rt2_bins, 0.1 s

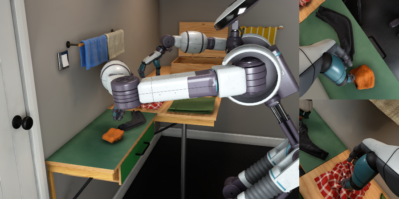R 675 -465 981, -1 0 -100, 91 42 -1, 60, tips 21 17 153, 30 98 154, 6 98 154. L 729 1 881, 2 65 -76, 2 76 65, 25, tips 21 -35 154, 30 -80 154, 6 -81 154. Base. Camera 110 1500 1491, 27 -91 -31, -96 -27 -2

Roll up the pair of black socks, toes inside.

0 128 128 128 128 128 128 126 128 128 128 128 128 128 128 128 128 128 127 130 117 128 125 202 128 128 128 128 128 128 128 128 128 128 128 128
